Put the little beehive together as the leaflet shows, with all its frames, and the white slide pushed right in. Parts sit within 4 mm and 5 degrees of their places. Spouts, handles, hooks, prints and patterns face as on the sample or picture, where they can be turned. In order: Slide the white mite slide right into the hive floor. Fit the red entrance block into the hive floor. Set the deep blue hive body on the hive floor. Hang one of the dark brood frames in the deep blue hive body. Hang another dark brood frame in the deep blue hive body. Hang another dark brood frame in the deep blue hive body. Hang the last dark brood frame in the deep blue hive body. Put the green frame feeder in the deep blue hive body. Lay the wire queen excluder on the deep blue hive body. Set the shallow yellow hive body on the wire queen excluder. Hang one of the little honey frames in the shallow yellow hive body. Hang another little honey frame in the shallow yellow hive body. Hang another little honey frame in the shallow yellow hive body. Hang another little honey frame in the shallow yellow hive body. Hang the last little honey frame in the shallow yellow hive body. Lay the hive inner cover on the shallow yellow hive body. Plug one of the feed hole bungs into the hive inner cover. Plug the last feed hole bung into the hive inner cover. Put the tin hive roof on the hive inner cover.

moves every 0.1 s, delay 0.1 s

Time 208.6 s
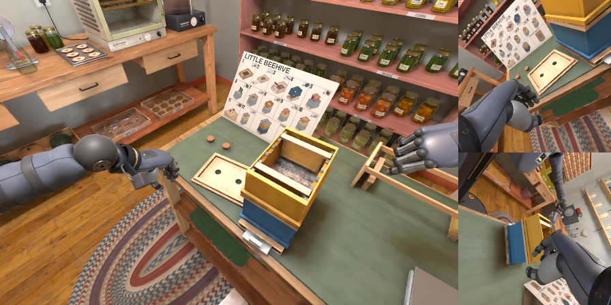C546 R594586319487593534402492482013t515527624i515567625m506543574r490540566l479539559e639544236 L456621336500600500439500421024t515473624i521434625m504434625r488433622l472432609e377571269

R552515500497519498500
R552515500497518498500
R551516500497518498500
R550518500498518498500
R549521500498518499500
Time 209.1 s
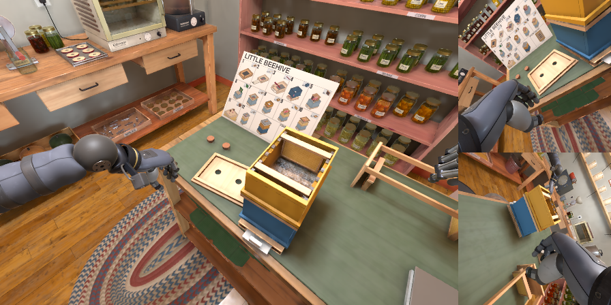C546 R626596320502595531402496521013t515527624i515567625m506543574r490540566l479539560e637540227 L456621336500600500439500421024t515473624i521434625m504434625r488433622l472432609e377571269

R547525500497517499500
R545529501497516499500
R543533501498515499500
R541536501498514499500
R539536500498514499500
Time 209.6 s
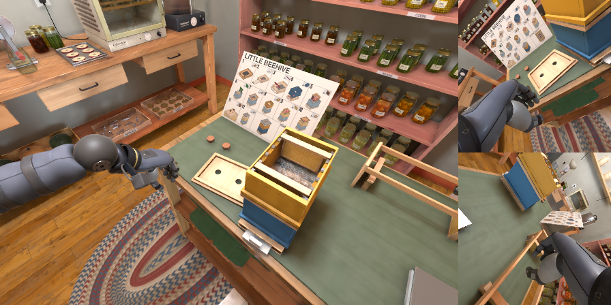C546 R649611320511596525411498546013t515527624i515567625m506543574r490540566l479539560e638542229 L456621336500600500439500421024t515473624i521434625m504434625r488433622l472432609e377571269

R539536500498514500500
R537535501498514500500
R530529501498511499500
R521520500499507499500
R511510500500504500500
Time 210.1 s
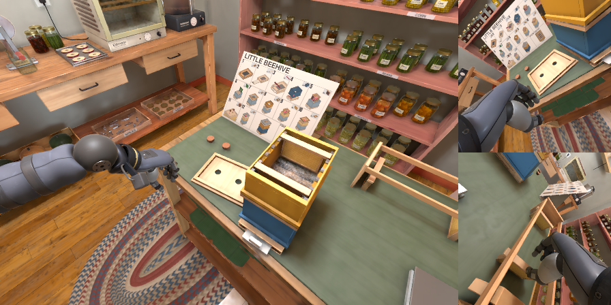C546 R669630320516597518425500567013t515527624i515567625m506543574r490540566l479539560e639549241 L456621336500600500439500421024t515473624i521434625m504434625r488433622l472432609e376571269

hold
hold
hold
hold
R500500500
R500502500
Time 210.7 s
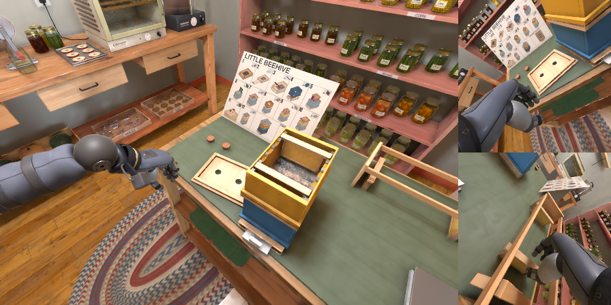C546 R670631320516597518426500568013t515527624i515567625m506543574r490540566l479539560e639549242 L456621336500600500439500421024t515473624i521434625m504434625r488433622l472432609e377571269

R499507500
R499510500
R500510500
R500507500500500499500
hold
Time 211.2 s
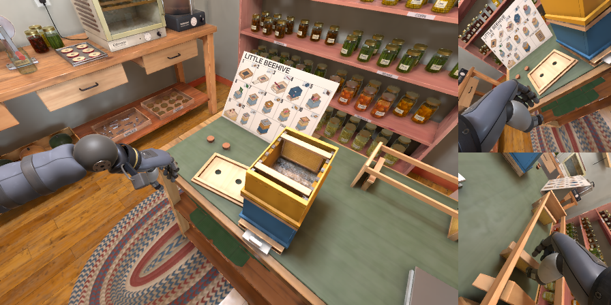C546 R669635320517597518426500568013t515527624i515567625m506543574r490540566l479539560e639550243 L456621336500600500439500421024t515473624i521434625m504434625r488433622l472432609e377571269

hold
hold
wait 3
R499499501
hold
R500500500
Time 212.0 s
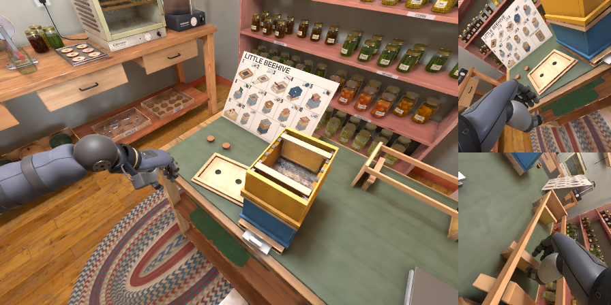C546 R669635320517597518426500568013t515527624i515567625m506543574r490540566l479539560e639550243 L456621336500600500439500421024t515473624i521434625m504434625r488433622l472432609e377571269

hold
hold
Rt500504500i500496500
Rt500505500i500495500
Rt500505500i500495500
Rt500505500i500495500
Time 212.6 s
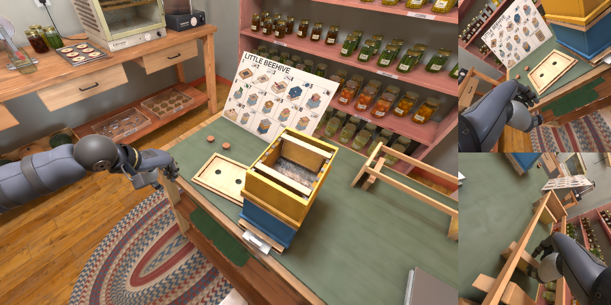C546 R669635320517597518426500568007t515531624i515563626m506543574r490540566l479539560e639550243 L456621336500600500439500421024t515473624i521434625m504434625r488433622l472432609e377571269

Rt500504500i501495500
Rt500502499i500497499
Rt501507497i501493497m500501498r500500498l500500498
Rt501511496i502489496m500500497r500500497l501500497
Rm500500497r500500497
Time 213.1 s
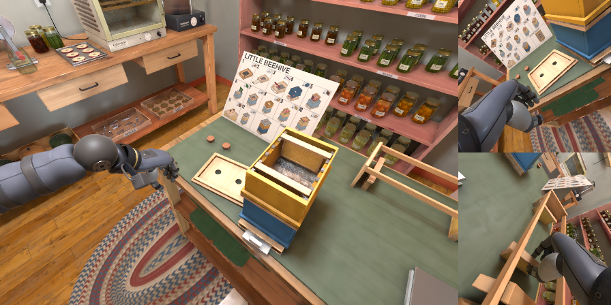C546 R669635320517597518426500568005t515532624i516561625m506544572r490540564l479539558e639550243 L456621336500600500439500421024t515473624i521434625m504434625r488433622l472432609e377571269

Rt501511497m500500497r500500497l501501497
R500499501499500501500m500500497r500500497
R503494504496500504500m500500497r500500497l500500498
R507489507493500507500m500500497r500500497l500500498
R507483507490500509500
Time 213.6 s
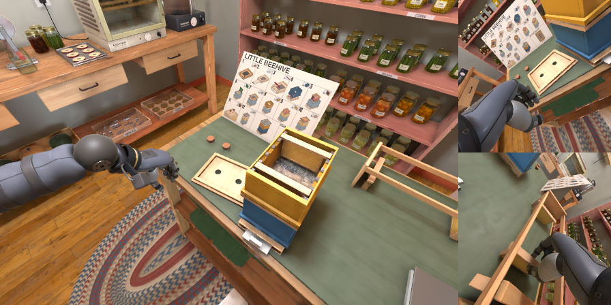C546 R670633321513598514426500568004t515533624i516561625m506544568r490540560l479540555e639551246 L456621337500600500439500421024t515473624i521434625m504434625r488433622l472432609e377571269

R504479505489500510500m500500497r500501497l500501498
R502482502490500509500
R500489499491500507500i501490497m500500497l500501498
R496496496495500504500
R494499494m500501498r500501499l500501499
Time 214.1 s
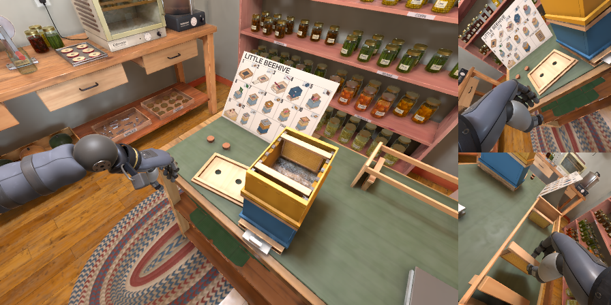C546 R671625322497600496426500567004t515533624i516561625m506544564r490541557l478541552e637557259 L456621336500600500439500421024t515473624i521434625m504434625r488433622l472432609e377571269

R495497494504500497500
R496494496508500493500
R497492496509500491500r499502499
R497493497510500491500
R497493498510500491500
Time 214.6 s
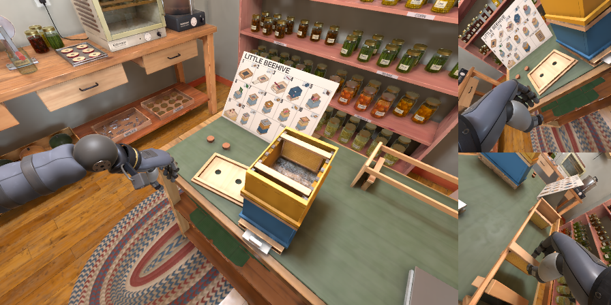C546 R669623320507599507426501568005t515533624i516561625m506545563r490543556l478542551e639551247 L456621337500600500439500421024t515473624i521434625m504434625r488433622l472432609e377571269

R498493498509500492500
R499490499506500495500
R500485500
R501478501
R500470500
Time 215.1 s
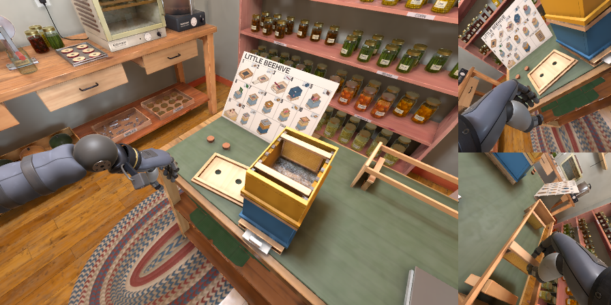C546 R669615320517597518426500568005t515533624i516561625m506545563r490543556l478542551e639546235 L456621336500600500439500421024t515473624i521434625m504434625r488433622l472432609e377571269

R498459499
R495449499500498500500
R489447500500495500500
R480450501500493501500
R469457502499489501500
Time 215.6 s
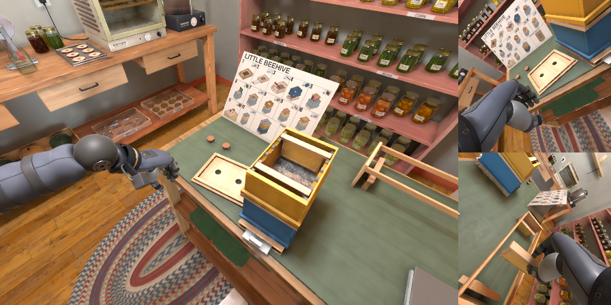C546 R664589320515597519422500563005t515533624i516561625m506545563r490543556l478542551e638543231 L456621337500600500439500421024t515473624i521434625m504434625r488433622l472432609e377571269

R460465502500485500500
R453476503500483500500
R449484503500482500500
R447490503500481500500
R447493503500481501500
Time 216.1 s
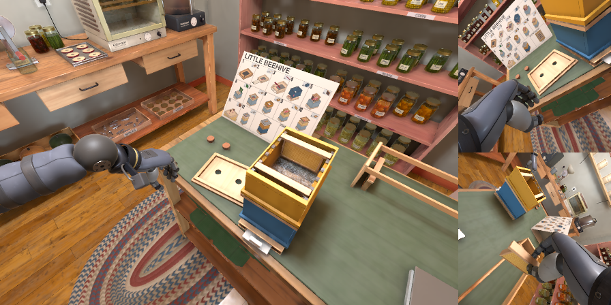C546 R641577321510597522408501538005t515533624i516561625m506545563r490543556l478542551e638542231 L456621337500600500439500421024t515473624i521434625m504434625r488433622l472432609e377571269

R447494503500481501500
R447494502500480501500
R448493503500480501500
R448493503500481501500
R448494503500481500500
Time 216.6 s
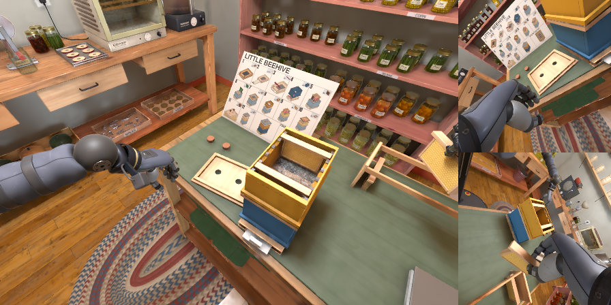C546 R609573323500597525400500499005t515533624i516561625m506545563r490543556l478542551e639545240 L456621336500600500439500421024t515473624i521434625m504434625r488433622l472432609e377571269

R447494503500481500500
R447493503500481501500
R448493503500481501500
R448493503500481501500
R447493504500481501500
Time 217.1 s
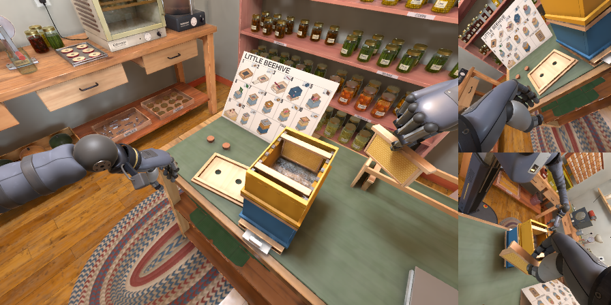C546 R582570324492597524406501466005t515533624i516561625m506545563r490543556l478542551e638551256 L456621336500600500439500421024t515473624i521434625m504434625r488433622l472432609e377571269

R447494504500481500500e484510551
R447494503500482500500
R447493503500481501500
R448496503500481501500
R450505503501482500500
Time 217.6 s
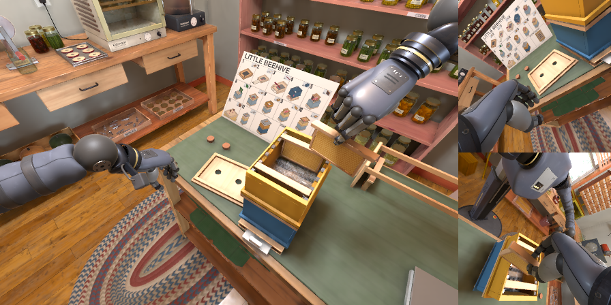C546 R550567325483597518426500432005t515533624i516561625m506545563r490543556l478542551e623557290 L456621336500600500439500421024t515473624i521434625m504434625r488433622l472432609e377571269

R454517503501484500500
R468532502500488501500
R482541501500493501500e494516504
R493538500e502511496
R499527499e504509494
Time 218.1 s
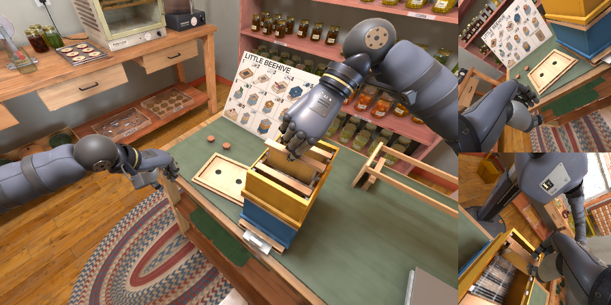C546 R535581326480597515441500419005t515533624i516561625m506545563r490543556l478542551e614563299 L456621336500600500439500421024t515473624i521434625m504434625r488433622l472432609e377571269

R501514499
R500504500500500500500
R500500500
hold
hold
hold
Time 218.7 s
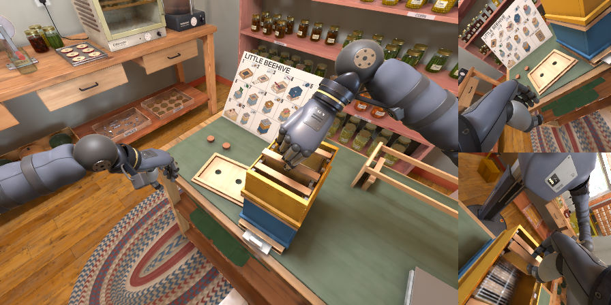C546 R534587326480597515441500419005t515533624i516561625m506545563r490543556l478542551e615566298 L456621336500600500439500421024t515473624i521434625m504434625r488433622l472432609e377571269

hold
hold
hold
R501504500499500502500
R501507501498501503500
R501505500
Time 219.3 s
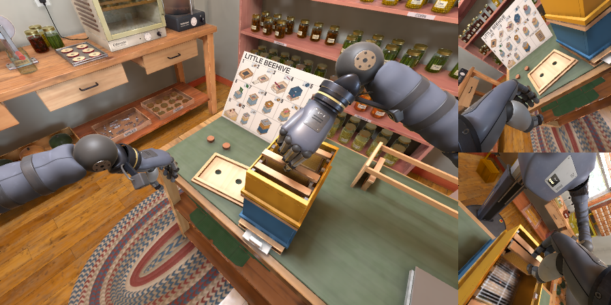C546 R535588326478596514440498420005t515533624i516561625m506545563r490543556l478542551e616567297 L456621336500600500439500421024t515473624i521434625m504434625r488433622l472432609e377571269

R501502499
R500503499499500499500
R500505500498500498500t502510497
R500506501496500501500
R500506502494500504500
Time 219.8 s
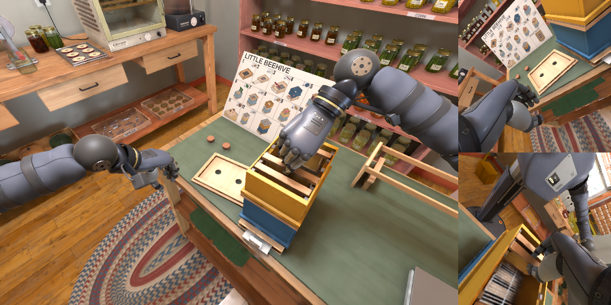C546 R535591326478597511440495420005t516533624i516561625m506545563r490543556l478542551e616568297 L456621336500600500439500421024t515473624i521434625m504434625r488433622l472432609e377571269

hold
R500501500499500501500
hold
R500500500
R501500500499500500500t501508498i501492498
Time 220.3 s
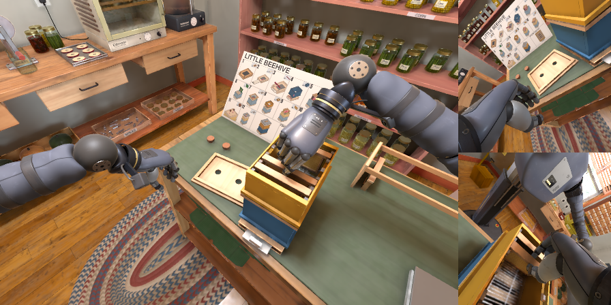C546 R535592326475597507440490420005t516533624i516561625m506545563r490543556l478542551e616569297 L456621336500600500439500421024t515473624i521434625m504434625r488433622l472432609e377571269

R501500500496499503500t500503499i500497499
R501499501494498505500t500499500i500501500
Rt500498500i500502500
Ri500501500
hold
